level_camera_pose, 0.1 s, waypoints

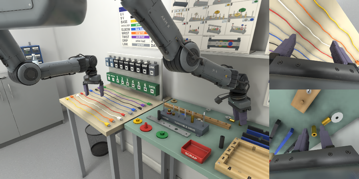R 489 451 714, 24 97 1, -5 0 100, 32. L -274 385 991, 0 100 0, -97 0 25, 94. Base. Camera 1261, -2 35 94, 100 5 0
R622613429524597501495500600032 L431596498500600500403500525094 B500500500

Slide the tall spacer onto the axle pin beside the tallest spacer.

R622613429524597501495500600003
